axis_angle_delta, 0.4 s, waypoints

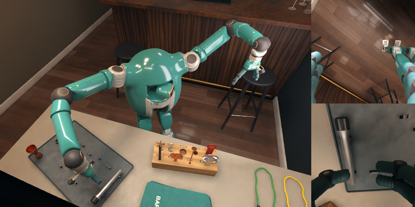R 475 -463 135, -4 7 -100, -83 -55 0, 36, tips 0 -27 129, 12 26 130, -12 26 130. L 259 480 309, 0 0 -100, 0 -100 0, 126, tips 0 75 145, 12 -74 147, -12 -74 147. Base. Camera 877 -268 1048, -62 20 -76, 31 95 -1

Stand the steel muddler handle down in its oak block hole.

right position: 6.5 -2.6 0.0; rotation: 0.33 0.30 0.89 0.5; gripper: 3.6; thumb: 0.0 0.0 0.1; index: 0.0 0.0 0.0; middle: 0.0 0.0 0.0
left position: 0.1 0.0 0.0
base: 0.0 0.0 0.0
